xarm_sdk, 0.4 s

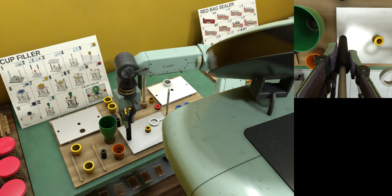R 563 135 133, 0 0 -100, 13 -99 0, 17. Base. Camera -91 338 864, 68 -29 -67, -38 -93 2
arm.set_servo_cartesian([563.5, 134.6, 133.1, -179.8, -0.1, 7.5])
arm.set_gripper_position(122)
base.move(0.0, 0.0, 0.0)

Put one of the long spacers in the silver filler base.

arm.set_servo_cartesian([562.3, 135.2, 133.4, -179.8, -0.1, 7.5])
arm.set_gripper_position(229)
